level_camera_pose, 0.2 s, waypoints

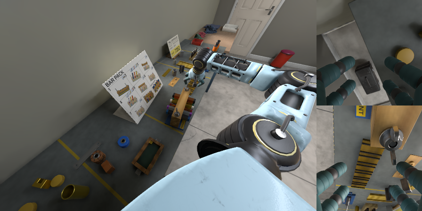R 229 424 563, 13 89 43, -96 0 28, 64, tips 18 -37 131, 19 43 131, -19 37 131, -19 -37 131. L -618 399 -89, 0 100 0, 81 0 59, 38, tips 19 27 131, 19 -26 131, -19 -27 131, -19 27 132. Base. Head -35 50. Camera 580, 0 76 65, 100 0 0
R557606391513589543404500528064t500500500i500500500m500500500r500500500 L346600228500600500581500559038t500500500i500500500m500500500r500500500 B500500500 E500500

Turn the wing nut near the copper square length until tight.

R554604389510594534404500528054t500512500i500501501m500489500r500511500 E501500
